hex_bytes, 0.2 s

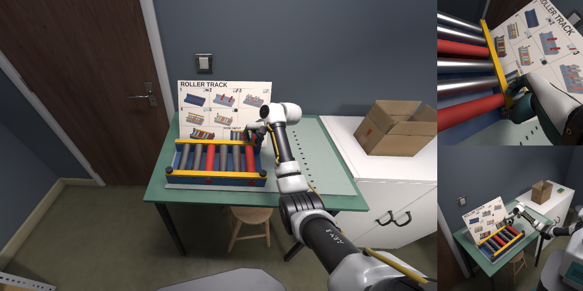R 146 556 577, 0 100 0, -68 -1 74, 33, tips 15 23 124, 24 71 125, 6 71 125, -10 40 66, -21 39 59. Base. Camera 653, 0 71 71, 100 0 0

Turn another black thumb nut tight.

7E572F7FF800800800A88800800800800800800800800800800800800800800800800800800
